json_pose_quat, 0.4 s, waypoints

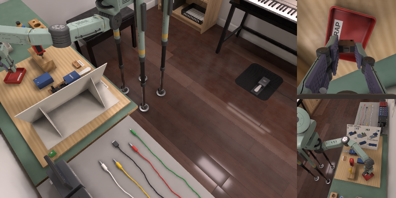R 836 -174 85, 0 0 -100, 86 -51 0, 27. Base. Camera 833 966 941, -40 -41 -82, -72 70 -1
{"arm": {"position": [0.836, -0.174, 0.085], "rotation": [0.000, 0.870, 0.493, -0.002], "gripper": 0.027}, "base": [0.000, 0.000, 0.000]}

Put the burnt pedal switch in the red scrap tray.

{"arm": {"position": [0.836, -0.173, 0.080], "rotation": [0.001, 0.870, 0.493, -0.001], "gripper": 0.018}}
